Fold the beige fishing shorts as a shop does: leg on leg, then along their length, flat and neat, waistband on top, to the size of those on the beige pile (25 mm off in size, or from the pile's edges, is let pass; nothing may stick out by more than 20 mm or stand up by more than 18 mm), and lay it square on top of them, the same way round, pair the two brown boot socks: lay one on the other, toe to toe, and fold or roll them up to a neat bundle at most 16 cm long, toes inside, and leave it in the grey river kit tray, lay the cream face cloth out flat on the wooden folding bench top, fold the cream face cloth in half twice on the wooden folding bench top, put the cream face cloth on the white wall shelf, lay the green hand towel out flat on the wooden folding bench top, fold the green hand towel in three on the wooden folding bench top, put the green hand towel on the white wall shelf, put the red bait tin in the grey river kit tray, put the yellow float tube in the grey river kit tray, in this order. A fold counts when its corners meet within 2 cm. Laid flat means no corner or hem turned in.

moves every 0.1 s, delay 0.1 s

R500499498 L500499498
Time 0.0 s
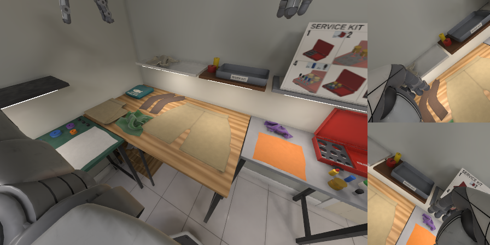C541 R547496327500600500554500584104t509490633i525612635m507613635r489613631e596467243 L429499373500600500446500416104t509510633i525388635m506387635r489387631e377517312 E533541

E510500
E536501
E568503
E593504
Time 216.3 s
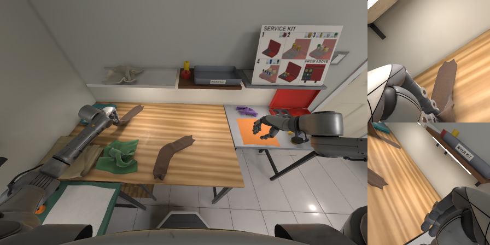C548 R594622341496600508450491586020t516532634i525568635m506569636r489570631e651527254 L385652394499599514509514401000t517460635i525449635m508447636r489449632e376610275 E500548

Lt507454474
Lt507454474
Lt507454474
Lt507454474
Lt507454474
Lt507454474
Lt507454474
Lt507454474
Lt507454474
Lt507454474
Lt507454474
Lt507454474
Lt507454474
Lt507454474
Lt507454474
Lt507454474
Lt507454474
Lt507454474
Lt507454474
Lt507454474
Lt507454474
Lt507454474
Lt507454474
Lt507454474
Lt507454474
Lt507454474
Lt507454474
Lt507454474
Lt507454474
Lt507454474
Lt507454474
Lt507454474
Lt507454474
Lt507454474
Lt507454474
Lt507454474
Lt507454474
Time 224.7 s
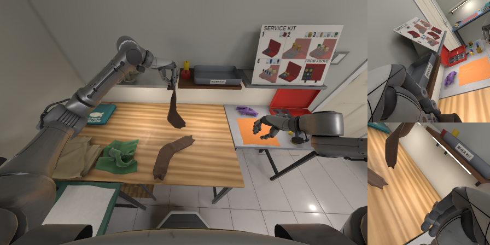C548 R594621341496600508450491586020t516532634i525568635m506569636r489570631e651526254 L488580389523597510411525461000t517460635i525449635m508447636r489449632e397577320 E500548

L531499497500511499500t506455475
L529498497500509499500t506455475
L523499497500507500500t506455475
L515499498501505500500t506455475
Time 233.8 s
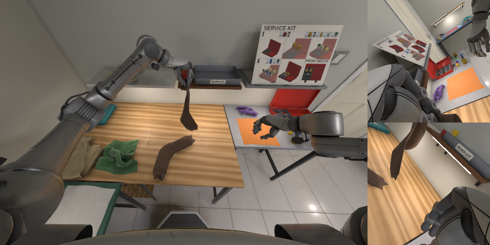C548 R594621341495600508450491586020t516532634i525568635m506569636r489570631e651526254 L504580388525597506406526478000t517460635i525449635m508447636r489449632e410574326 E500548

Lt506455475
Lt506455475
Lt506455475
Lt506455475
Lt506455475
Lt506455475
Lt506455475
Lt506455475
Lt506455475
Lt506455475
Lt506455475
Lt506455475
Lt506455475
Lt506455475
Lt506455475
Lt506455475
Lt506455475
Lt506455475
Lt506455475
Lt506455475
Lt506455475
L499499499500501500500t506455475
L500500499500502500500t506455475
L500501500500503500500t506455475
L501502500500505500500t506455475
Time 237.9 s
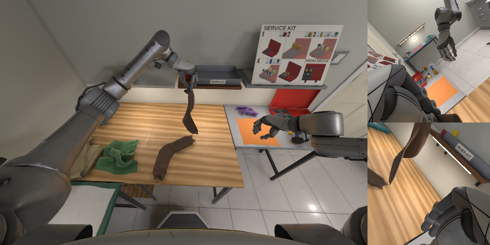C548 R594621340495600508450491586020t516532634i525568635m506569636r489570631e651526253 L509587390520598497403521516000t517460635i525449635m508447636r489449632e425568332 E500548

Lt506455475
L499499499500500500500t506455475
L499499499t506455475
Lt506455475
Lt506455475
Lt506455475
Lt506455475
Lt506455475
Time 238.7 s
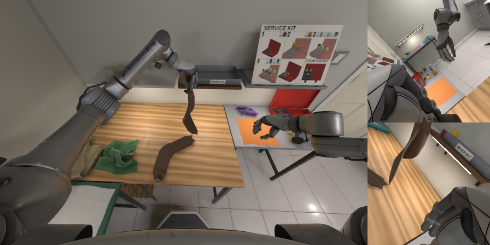C548 R594621340495600508450491586020t516532634i525568635m506569636r489570631e651526254 L509588390520598496404521517000t517460635i525449635m508447636r489449632e426568332 E500548

Lt506455475
Lt506455475
Lt506455475
Lt506455475
Lt506455475
Lt506455475
Lt506455475
Lt506455475
Lt506455475
Lt506455475
Lt506455475
Lt506455475
Lt506455475
Lt506455475
Lt506455475
Lt506455475
Lt506455475
Lt506455475
Lt506455475
Lt506455475
Lt506455475
Lt506455475
Lt506455475
Lt506455475
Lt506455475
Lt506455475
Lt506455475
Lt506455475
Lt506455475
Lt506455475
Lt506455475
Lt506455475
Lt506455475
Lt506455475
Lt506455475
Lt506455475
Lt506455475
Lt506455475
Lt506455475
Lt506455475
Lt506455475
Lt506455475
Lt506455475
Lt506455475
Lt506455475
Lt506455475
Lt506455475
Lt506455475
Lt506455475
Lt506455475
Lt506455475
Lt506455475
Lt506455475
Lt506455475
Lt506455475
Lt506455475
Lt506455475
Lt506455475
Lt506455475
Lt506455475
Lt506455475
Lt506455475
Lt506455475
Lt506455475
L498500498t506455475
L498503498t506455475
L498506497t506455475
L497510494t506455475
L495514492t506455475
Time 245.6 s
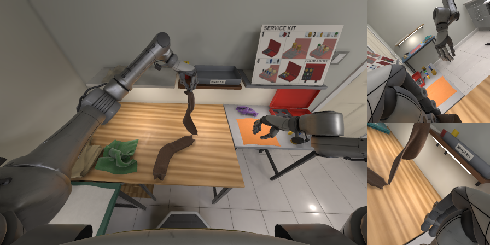C548 R594621340495600508450491586020t516532634i525568635m506569636r489570631e651526254 L509590390520598496404521517000t517460635i525449635m508447636r489449632e426569332 E500548

L493515490500498500500t506455475
L492516487500497500500t506455475
L491517484500496499500t506455475
L489518482500496500500t506455475
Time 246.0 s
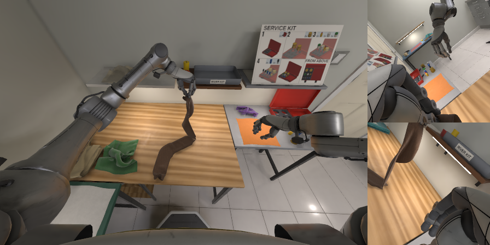C548 R594621340495600508450491586020t516532634i525568635m506569636r489570631e651526253 L506597386520598497403521514000t517460635i525449635m508447636r489449632e421576329 E500548

L489518482500496500500t506455475
L489518482500494500500t506455475
L489519482499491501500t506455475
L489519482499488501500t506455475
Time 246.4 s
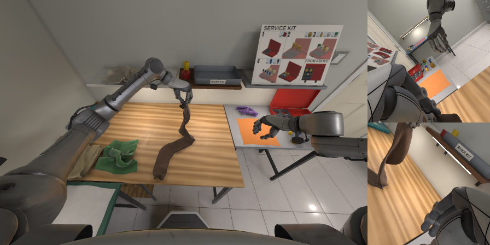C548 R594621341495600508450491586020t516532634i525568635m506569636r489570631e651526254 L502605379520598499402520505000t517460635i525449635m508447636r489449632e412584323 E500548

L490519481499487501500t506455475
L489520481500487501500t506455475
L489520480500487501500t506455475
L489520480500486502500t506455475
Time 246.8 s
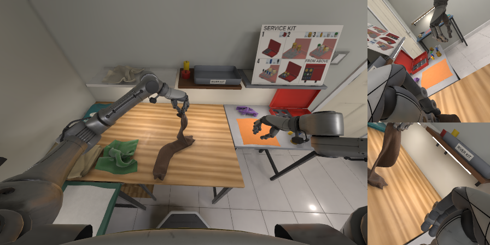C548 R594621341495600508450491586020t516532634i525568635m506569636r489570631e651526254 L498614372518598502403518486000t517460635i525449635m508447636r489449632e403593315 E500548

L489520480500487502500t506455475
L489521480499487502500t506455475
L489521480499487501500t506455475
L489519481500488501500t506455475
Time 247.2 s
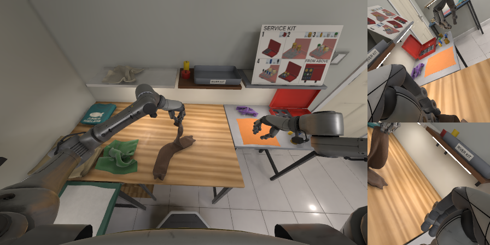C548 R594621341495600508450491586020t516532634i525568635m506569636r489570631e651526254 L493623364515599504407515467000t517459635i525448635m508447636r489449632e396602305 E500548

L491516484500490501500t506455475
L494511489500493501500t506455475
L497505494t506455475
Lt506455475
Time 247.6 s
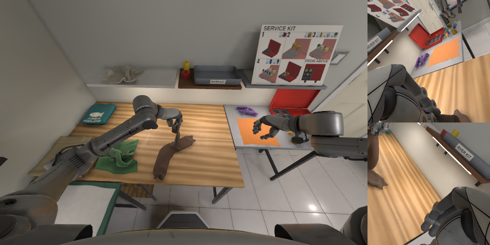C548 R594621341495600508450491586020t516532634i525568635m506569636r489570631e651526254 L490629358513599506412514455000t517459635i525448635m508447636r489449632e394609297 E500548

Lt506455475
Lt506455474
Lt506455475
Lt506455475
Lt506455475
Lt506455475
Lt506455475
Lt506455475
Lt506455475
Lt506455475
Lt506455475
Lt506455475
Lt506455475
Lt506455475
Lt506455475
Lt506455475
Lt506455475
Lt506455475
Lt506455475
Lt506455475
L497500498500498500500t506455475
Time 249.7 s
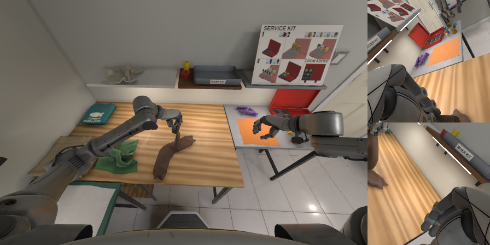C548 R594621341495600508450491586020t516532634i525568635m506569636r489570631e651526254 L490629358513599506412514455000t517459635i525448635m508447636r489449632e394610296 E500548

L493504497500495501500t506455475
L487509494500492501500t506455475
L482514490499488501500t506455474
L479517488499485501500t506455474
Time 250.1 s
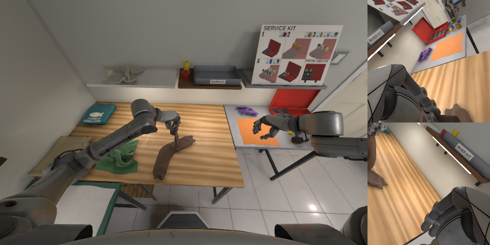C548 R594622341495600508450491586020t516532634i525568635m506569636r489570631e651526254 L487632357511599507416513447000t517459635i525448635m508447636r489449632e392612293 E500548

L479518487499484502500t506455475
L481518486499484502500t506455475
L483519485499484502500t506455475
L485519484499485501500t506455475
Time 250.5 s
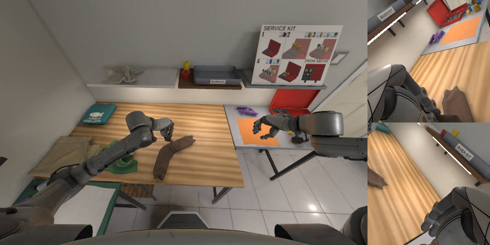C548 R594621341495600508450491586020t516532634i525568635m506569636r489570631e651526254 L478639352508599507430510429000t517459635i525448635m508447636r489449632e391619282 E500548

L485520483498486502500t506455475
L486520482498486502500t506455475
L487520480499486501500t506455475
L488520479499487501500t506456474
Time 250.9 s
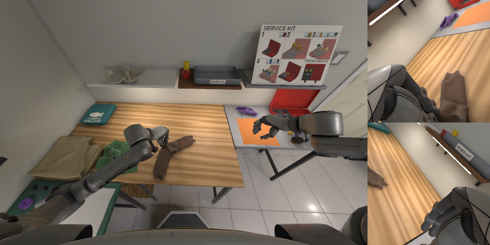C548 R594621341495600508450491586020t516532634i525568635m506569636r489570631e651526254 L472648345505600506447507416000t517459635i525448635m508447636r489449632e392627269 E500548

L488520478498488501500t506456474
L489520479498487501500t506456475
L491519479498487501500t506456475
L493518479498488502500t506456475
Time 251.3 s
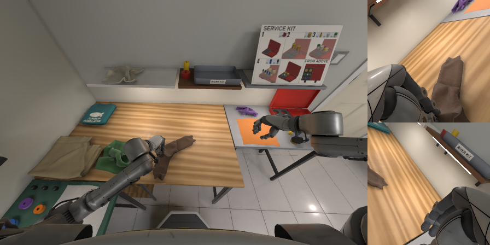C548 R594621341495600508450491586020t516532634i525568635m506569636r489570631e651526255 L468657336503600504464505407000t517459635i525448635m508447636r489449632e395633255 E500548

L494517480499491502500t506456475
L495517481499493501500t506456475
L495516480499494500500t506456475
L495515481499495500500t506456475m497515491
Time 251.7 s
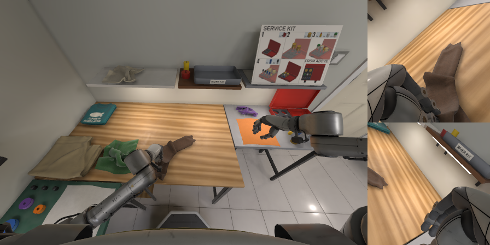C548 R594622341495600508450491586020t516532634i525568635m506569636r489570631e651527255 L465664328501600502476502403000t517459635i525448635m508447636r489449632e398637243 E500548

L495514482498495501500t506456475
L496513484498495501500t506456475
L498512487499495500500t506456475
L499511489t506456475
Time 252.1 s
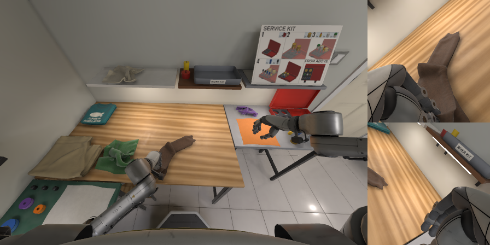C548 R594622341495600508450491586020t516532634i525568635m506569636r489570631e651527255 L464670321500600500483500401000t517459635i525448635m506447636r489449632e400638234 E500548

L499510491500498500500t506456475e500499491
L498508492t506456475
L498505495500499500500t506456475
L499503497t506456475
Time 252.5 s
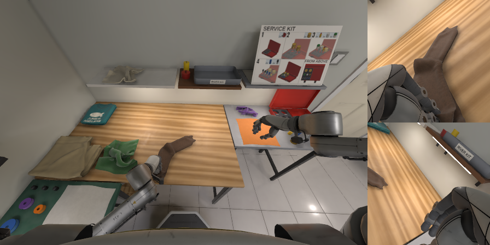C548 R594622341495600508450491586020t516532634i525568635m506569636r489570631e651527255 L463674318500600500486500401000t517459635i525448635m506447636r489449632e401638229 E500548

Lt506456475
Lt506456475
L499500499t506456475
Lt506456475
Lt506456475
L499499498t506456475
L499500496500499500500t506456475
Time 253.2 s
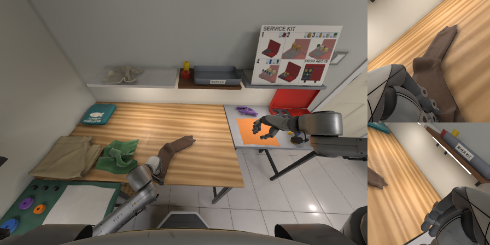C548 R594622341495600508450491586020t516532634i525568635m506569636r489570631e651527255 L464675317500600500486500401000t517459635i525448635m506447636r489449632e401638228 E500548

L499500494t506456475
L499500493t506456475
L499499492500499500500t506456475
L499500493t506456475
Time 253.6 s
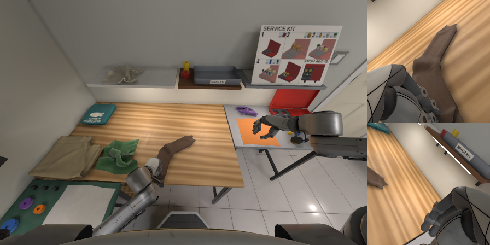C548 R594622341495600508450491586020t516532634i525568635m506569636r489570631e651527255 L463675315500600500487500401000t517459635i525448635m506447636r489449632e401638226 E500548

L500500494t506456475
L499500496t506456475
Lt506456475
Lt506456475
